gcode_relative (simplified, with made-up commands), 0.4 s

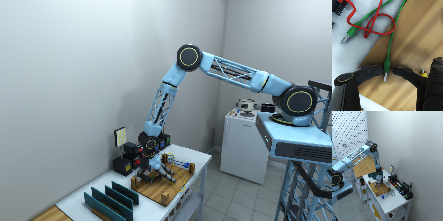R 713 75 19, -1 -17 -99, -95 -31 6, 22, tips 0 -24 158, 30 120 161, 0 22 160, -30 125 157. Camera 382 920 710, 27 -92 -28, -96 -29 1

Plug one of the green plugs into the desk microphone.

G91 G1 X-0.3 Y-2.6 Z7.5 A11.7 B2.2 C-0.5 S22.3
M100 (index) 0.0 0.6 -0.4
